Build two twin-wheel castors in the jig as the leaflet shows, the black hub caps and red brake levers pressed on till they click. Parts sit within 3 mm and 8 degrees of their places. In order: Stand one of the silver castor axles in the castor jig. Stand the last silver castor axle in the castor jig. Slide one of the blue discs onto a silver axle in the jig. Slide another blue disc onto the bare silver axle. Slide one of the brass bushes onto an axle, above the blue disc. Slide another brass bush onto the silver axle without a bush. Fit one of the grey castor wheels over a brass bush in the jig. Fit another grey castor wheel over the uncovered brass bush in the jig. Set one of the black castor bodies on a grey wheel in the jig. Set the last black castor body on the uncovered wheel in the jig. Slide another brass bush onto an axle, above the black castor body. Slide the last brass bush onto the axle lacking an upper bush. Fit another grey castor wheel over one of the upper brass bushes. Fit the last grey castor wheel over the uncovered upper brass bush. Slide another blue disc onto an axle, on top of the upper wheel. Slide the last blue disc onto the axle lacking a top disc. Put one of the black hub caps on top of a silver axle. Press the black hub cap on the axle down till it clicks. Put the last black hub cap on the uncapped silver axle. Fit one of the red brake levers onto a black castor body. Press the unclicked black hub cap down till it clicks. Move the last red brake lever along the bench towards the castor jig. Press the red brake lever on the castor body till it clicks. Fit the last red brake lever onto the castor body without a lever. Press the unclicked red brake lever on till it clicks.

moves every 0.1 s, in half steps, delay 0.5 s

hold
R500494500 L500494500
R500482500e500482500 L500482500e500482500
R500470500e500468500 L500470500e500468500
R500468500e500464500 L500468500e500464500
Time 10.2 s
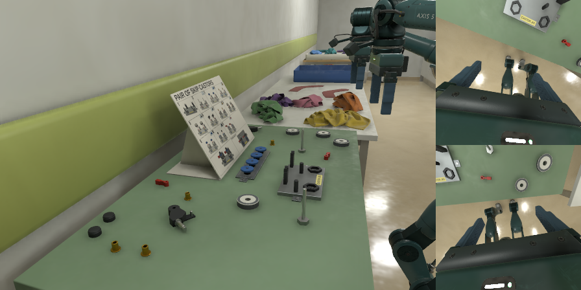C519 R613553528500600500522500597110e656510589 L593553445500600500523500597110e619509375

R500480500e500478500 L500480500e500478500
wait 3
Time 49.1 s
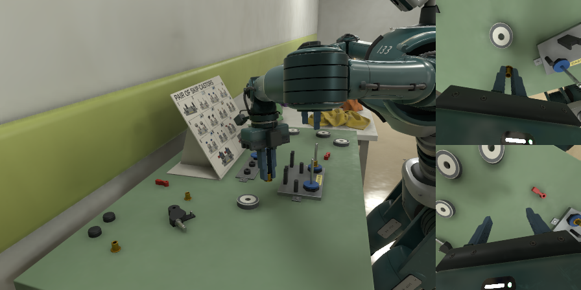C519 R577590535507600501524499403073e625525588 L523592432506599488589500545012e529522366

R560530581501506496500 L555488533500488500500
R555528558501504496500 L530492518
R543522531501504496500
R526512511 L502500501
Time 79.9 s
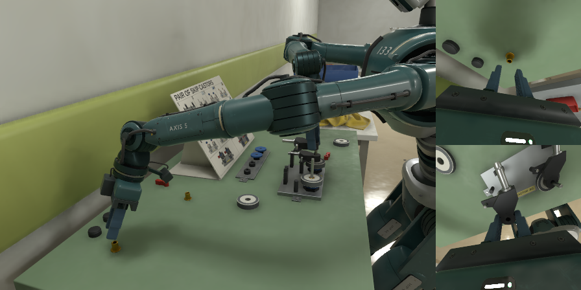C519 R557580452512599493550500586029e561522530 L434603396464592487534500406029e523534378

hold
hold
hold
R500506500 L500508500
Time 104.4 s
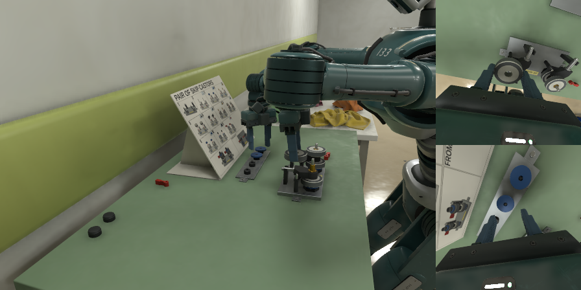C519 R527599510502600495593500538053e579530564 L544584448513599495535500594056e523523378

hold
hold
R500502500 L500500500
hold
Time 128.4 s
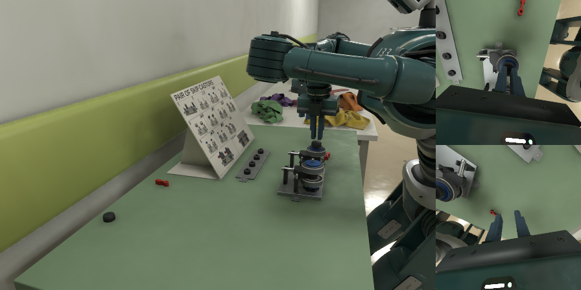C519 R569578524500600500458500591027e612523585 L568584482505600507586500449008e521518418

L500518500
L500520500
L500528500
L500532500
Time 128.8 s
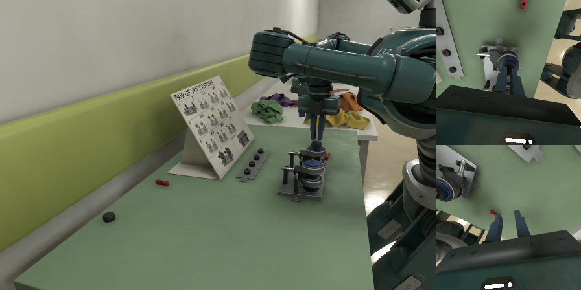C519 R569578524500600500458500591027e612523585 L568585482501600500586499450008e522517423

L498534499
hold
hold
hold
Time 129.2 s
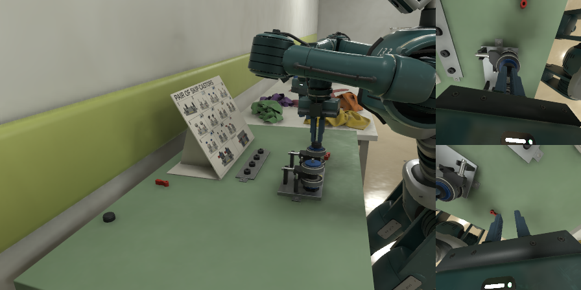C519 R569578524500600500458500591027e612523585 L568587482501600500586500450008e522518423

L498520499
L496506499500498500500e501494498
L487496502504492499500
L474486502507484498500
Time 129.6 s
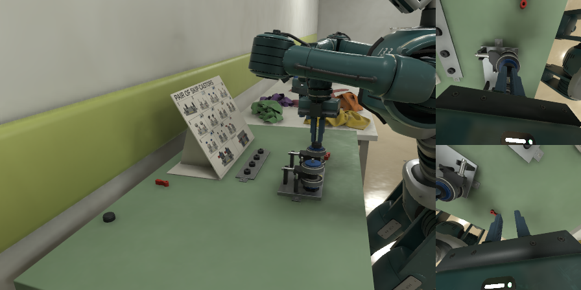C519 R569578523499600500458499591027e612523585 L568587482501600500586499450008e522518423

L452482499509474497500
L430484494512466495536
L416494487514464496500
L408500480514464496500
L402504477514462496500
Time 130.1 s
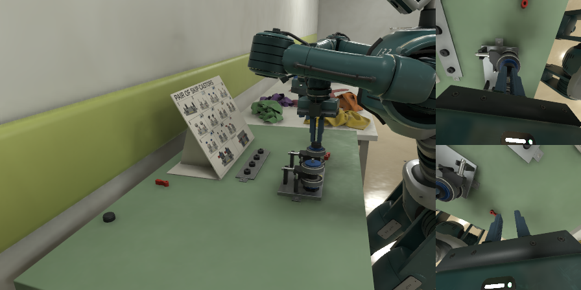C519 R569578524500600500458500591027e612523585 L567587482501600500587499450008e522517422

L399508473513462498500
L394510470515464501500e508514423
L391514467515464501500e512516426
L391514467514464502500e513518435
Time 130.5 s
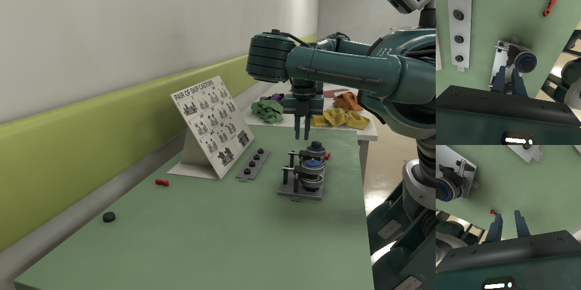C519 R569578524500600500458500591027e612523585 L554584481503600509596500471019e520518409

L392516465514464502500e514520446
L390516464513466504500
L388518462511464504500
L391518460511466504500
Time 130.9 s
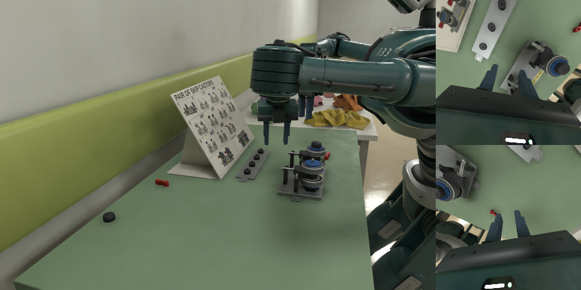C519 R569578524500600500458500591027e612523585 L533585475501598520600499498044e520522391

L391518460513466506500
L392518458512466508500
L390518458510466508500e507508485
L390518458510466508500
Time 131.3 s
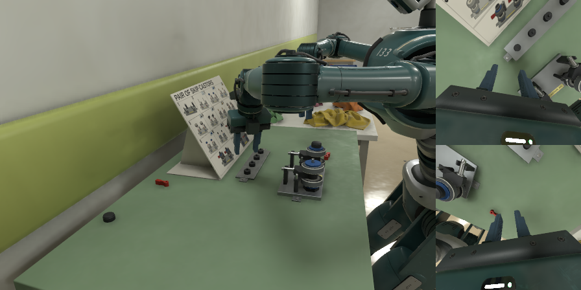C519 R569578524500600500458500591027e612523585 L510588468494596529597499524044e523526378

L390518456510466508500
L393518455510466508500
L392520452510466509500
L393520453509468511500
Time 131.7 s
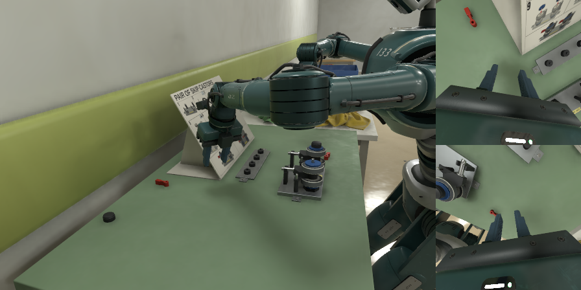C519 R569578524500600500458500591027e612523585 L487592460482592534588500547044e525530372

L394518451507468511500
L393518448507466511500e489512532
L395518447506466513500
L400516446506466513500
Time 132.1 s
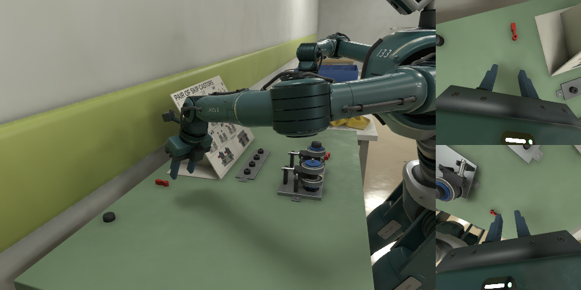C519 R569578524500600500458500591027e612523585 L467595452471589535576499564044e525533372

L411514450505470510500
L435510462503476509500
L460506474502484507500
L481502487
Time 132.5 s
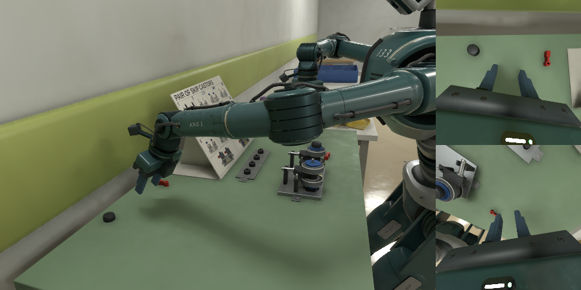C519 R569578524500600500458500591027e612523585 L442600440456584531557499582044e523537377

hold
hold
hold
hold
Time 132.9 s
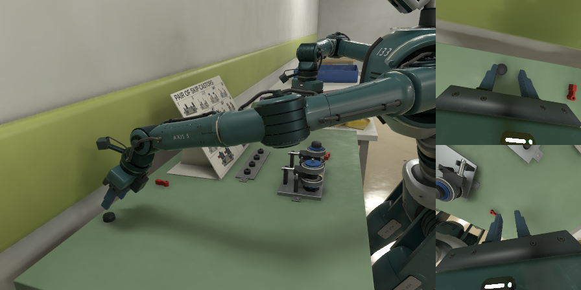C519 R569578524500600500458500591027e612523585 L424603429444580523538500593044e521542386

hold
R505506497501496496500 L499508502
R512514495502492494500 L499516502
R521526492505484491500 L501530503
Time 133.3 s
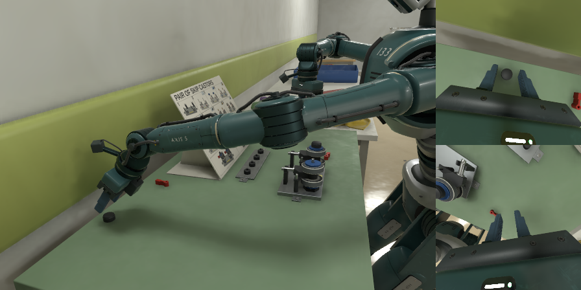C519 R569578524500600500458500591027e612523585 L422603428442579521535500594044e521543387

R530534491506476487500 L499534502
R535540488509470484500 L500532500
R537542489512468483500 L500524500
R537542489514468483500
R535542490514468483500 L500504500500500500460
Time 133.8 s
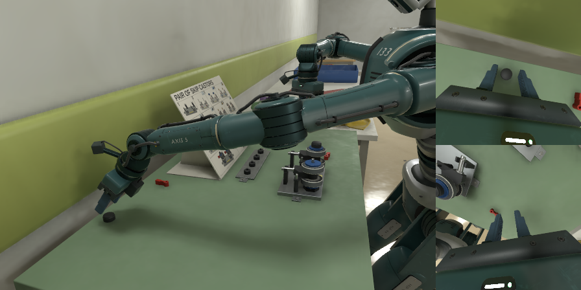C519 R570580523502600501456500590027e611523584 L422605428442579521535500594044e521543388

R535542490514468483500e447512470 L498498499500500500460
R535542490515468486500 L500500500500500500461
R533540490514470488500
R530538491514472490500
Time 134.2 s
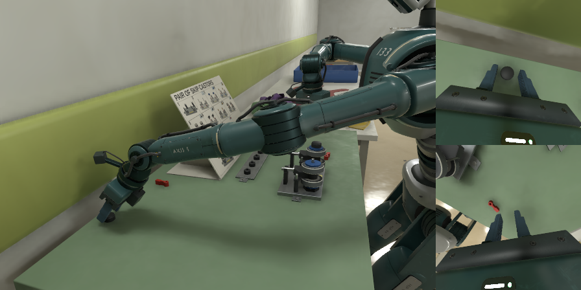C519 R577587521511599509439500579027e605526582 L422611428442579521535500594044e521547390

R523528493511480493500
R516518495508486496500
R507508498
hold
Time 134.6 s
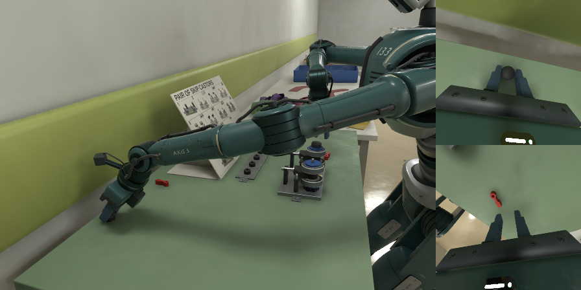C519 R584596519519596523423500563027e595529577 L421611428442579522535500594028e521547391

hold
R500500500
hold
hold
